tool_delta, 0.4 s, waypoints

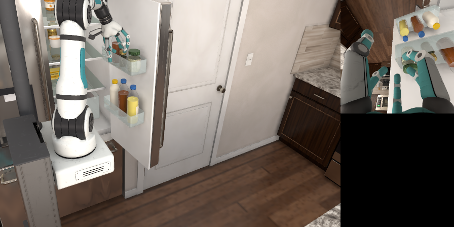R -208 488 1405, 38 91 18, 43 -34 84, 88, tips 0 -90 147, 32 -11 147, 19 26 146, -19 26 146, -32 -11 147. Camera 2019, 4 51 86, 100 -9 0

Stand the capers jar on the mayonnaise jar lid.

R598565509480513537501t500500500i500500500m500500500r500500500l500500500
